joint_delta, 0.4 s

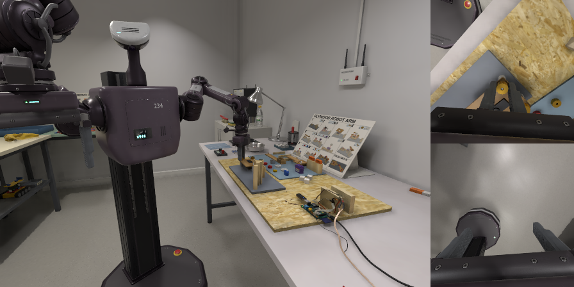R joints -12 139 27 106 -80 48 128, 425 -323 298, 0 0 -100, 0 -100 0, 110. L joints 63 140 -81 135 -69 8 100, 145 488 73, 0 0 -100, -21 98 0, 21. Torso joints 591. Base. Camera 847 -339 410, -72 66 -23, 68 73 -3

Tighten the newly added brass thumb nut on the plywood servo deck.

L455503512500535514025479 B500500500
